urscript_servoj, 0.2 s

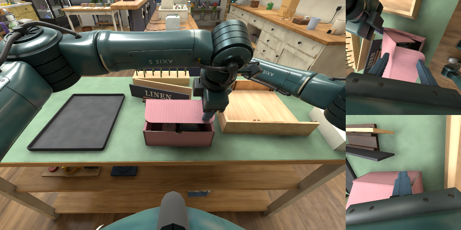R joints 85 29 -89 63 -75 68 32, 610 -120 71, 10 43 -90, 0 -90 -43, 0. L joints 101 0 -87 92 -104 92 0, 451 -94 186, 42 -1 -91, -91 1 -42, 66. Torso joints 362. Base. Head 0 42. Camera 113 0 456, 74 0 -67, 0 -100 0
servoj([1.4880, 0.5049, -1.5513, 1.1053, -1.3068, 1.1893, 0.5571]) # right
rq_move(255) # right
servoj([1.7623, 0.0012, -1.5196, 1.5994, -1.8145, 1.6128, 0.0078]) # left
rq_move(101) # left
set_torso([0.362])
set_base([0.000, 0.000, 0.0000])
set_head([0.0010, 0.7395])

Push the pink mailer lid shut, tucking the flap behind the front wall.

servoj([1.4877, 0.5041, -1.5511, 1.1034, -1.3064, 1.1897, 0.5559]) # right
servoj([1.7212, 0.0014, -1.5606, 1.5982, -1.8545, 1.5746, 0.0148]) # left
set_head([0.0036, 0.7387])
